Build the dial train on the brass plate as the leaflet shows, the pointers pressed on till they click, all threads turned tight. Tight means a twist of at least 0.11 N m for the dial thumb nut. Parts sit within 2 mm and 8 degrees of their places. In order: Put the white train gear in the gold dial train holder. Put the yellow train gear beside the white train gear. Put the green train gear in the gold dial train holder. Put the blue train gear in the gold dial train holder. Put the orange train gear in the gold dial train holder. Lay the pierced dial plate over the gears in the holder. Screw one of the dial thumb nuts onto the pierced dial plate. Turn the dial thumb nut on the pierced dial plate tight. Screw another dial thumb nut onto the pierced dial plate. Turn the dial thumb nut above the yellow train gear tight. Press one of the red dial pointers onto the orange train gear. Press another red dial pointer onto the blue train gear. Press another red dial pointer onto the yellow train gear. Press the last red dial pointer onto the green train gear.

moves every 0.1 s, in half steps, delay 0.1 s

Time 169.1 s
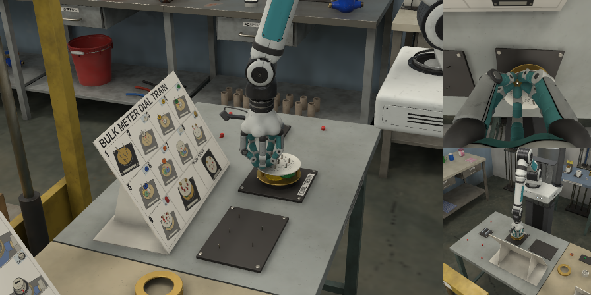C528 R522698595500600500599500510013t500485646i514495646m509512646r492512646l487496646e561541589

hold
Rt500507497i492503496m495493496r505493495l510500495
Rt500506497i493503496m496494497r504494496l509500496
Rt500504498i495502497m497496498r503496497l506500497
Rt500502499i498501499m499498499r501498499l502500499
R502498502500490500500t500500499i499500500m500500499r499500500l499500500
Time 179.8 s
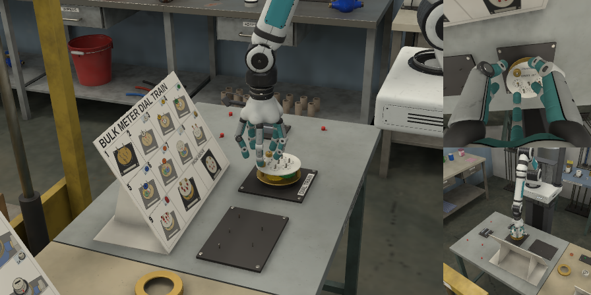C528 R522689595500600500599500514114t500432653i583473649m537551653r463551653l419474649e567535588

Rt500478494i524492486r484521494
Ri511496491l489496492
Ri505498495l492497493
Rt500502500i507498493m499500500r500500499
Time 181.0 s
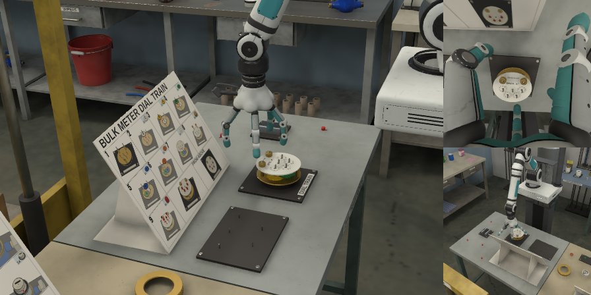C528 R517686611500600500593500538126t500428647i608465634m541556647r458557647l387463629e567537597

R470502594500442500500t500507500m493491500r507491500
R468504594500438500500t500507500m493491500r507491500
R468508594500436500500t500507500m493490500r507491500
R470510594502438500500t500508500m493490500r507491500
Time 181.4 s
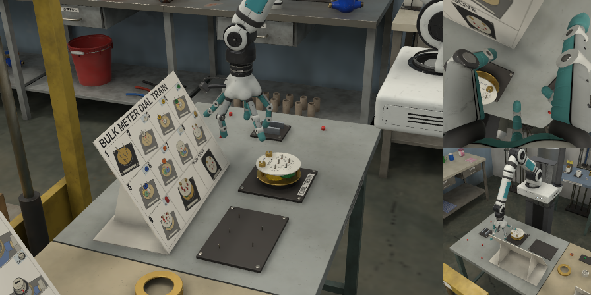C528 R509687631500600499567500574103t500436647i608465634m533546647r466547647l387463629e564544607

R470512592502440502500t500508500m493490500r507490500
R470516592500442502500t500508500m493490500r507490500
R471520588500448500500t500509500m493490500r507490500
R473522583502454500500t500510500m493490500r507490500
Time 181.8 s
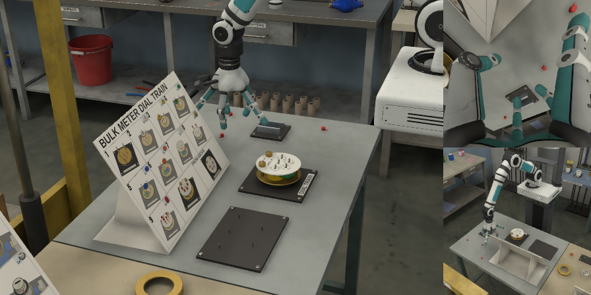C528 R501691654501600499524500597074t500447647i608465634m524533647r475534647l387463629e560554618

R477526570502464502500t500511500m493491500r507490500
R482528555500474502500t500511500m493491500r507490500
R491526534500486502500t500511500m493490500r507490500
R497522517502494502500t500511500m493490500r507490500
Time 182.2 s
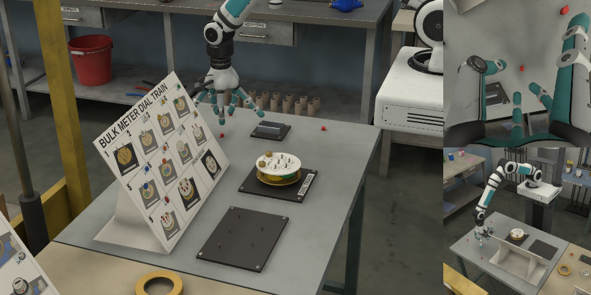C528 R497697666500600499503501600047t500461647i608465634m516522647r484523647l387463629e558564624

R499514504t500511500m496495500r504495500
R500504500500500500500t500511499m497496499r504495499
Rt500511499
R502498500t500509500r501499499
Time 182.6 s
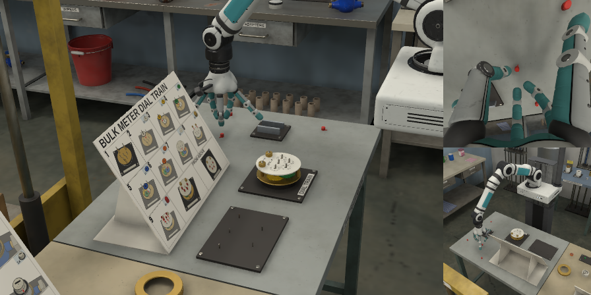C528 R496699667500600500503500600029t500473646i608465634m512516647r488517647l387463629e557566625

Rt500502499i504499496m497496498r503496498l501500501
Rt500499500i505498495m500499500r500499500l501500500
Rt500502500
Rt500501500i505498496m500501500r499500500
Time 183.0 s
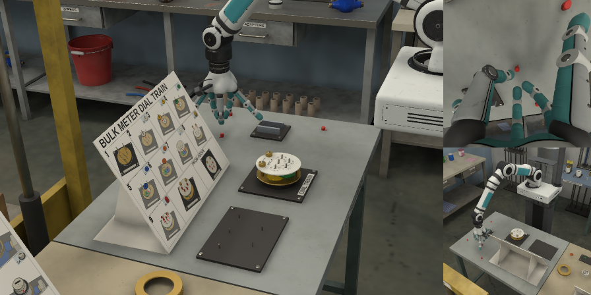C528 R496699667500600500503500600022t500478646i609465633m510514646r490514646l390464632e557566625

Rt500505498i502499498m497497498r502497498l499500499
R502508498t500501500i503499497m500500501r500500501l496499496
R501522496m501500500r500501500
R501534496t500503499i499501501m499498499r502498499l497499497
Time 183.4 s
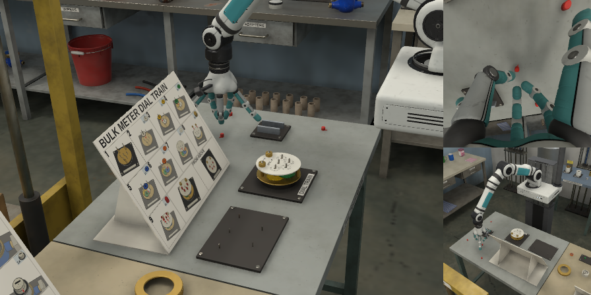C528 R496701667500600500503500600019t500481646i612464630m510513646r490513646l392465633e556567625

R502540498t500501501i501500499m501501501r500501501l496499496
R504538497t500501500i501500500m499499500r501499500
R502530500t500503498i497501503m498497498r502497498l498499498
R502520500t500501500i500500499m500501500r499500500l495498496
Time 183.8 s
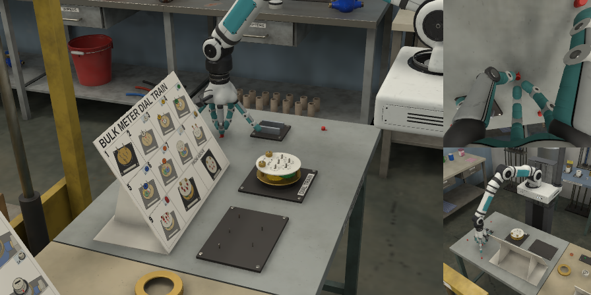C528 R496709666501600500503500600018t500482646i613463629m510513646r490513646l392465633e554573626

R502512500t500499501m501502501r499502501
R502506500i503499497r498503502l496499496
Ri502499498
hold
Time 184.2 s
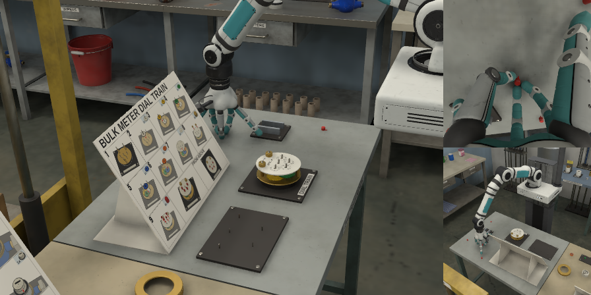C528 R496712666500600500503500600019t500482646i610464632m510514646r490514646l388464630e554575627

Ri504499496
Ri503499497
Rt500503500m498497500r502497500
Rt500504500m497496500r503496500
R502496500t500505500r503496500
Rt500505500m497496500r503495500
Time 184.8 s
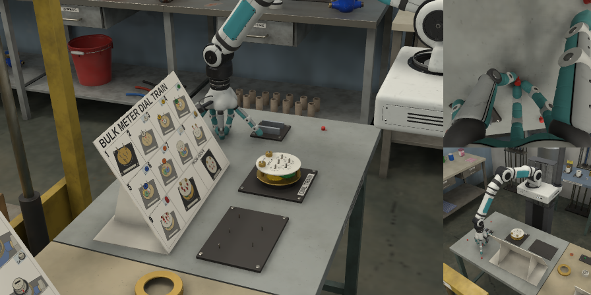C528 R496712666500600500503500600012t500486646i610464632m508511647r492511647l388464629e554575627

Rt500505500m497496500r503495500
Rt500501500m499499500r501499499
Rt500503497i502499498m498497497r503497497l501500501
Rt500505496i498500501m497496496r504496496l505502504
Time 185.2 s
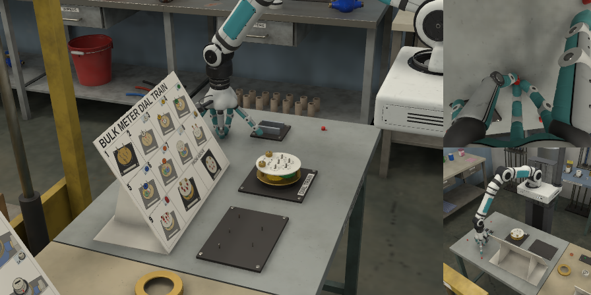C528 R496712666500600500503500600009t500487647i610464632m507510647r493510647l388464630e554574626

Rt500506497i496501503m496495497r504495497l506502505
Ri496502504m497496498l506502505
Ri498501502l506502504
Rl506502504
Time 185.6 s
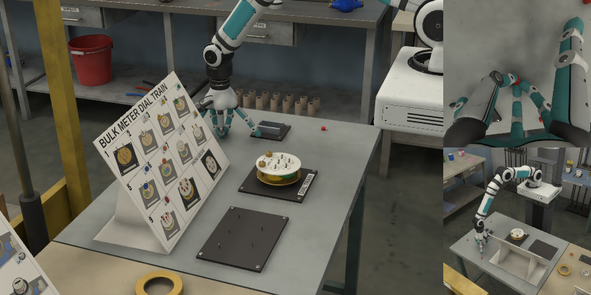C528 R496712666500600500503500600008t500488647i604466637m507509647r493509647l396466636e554574626

Ri499500501m496496497l506502504
hold
hold
R502492500l503501502
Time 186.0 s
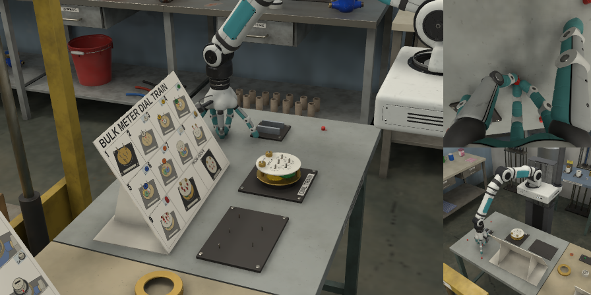C528 R496712666500600500503500600008t500488647i603466638m507509647r493509647l400468639e554574626

R502482500
R505466495500502500500l503501502
R510452486500508500500
R520444471500516500500l503501502
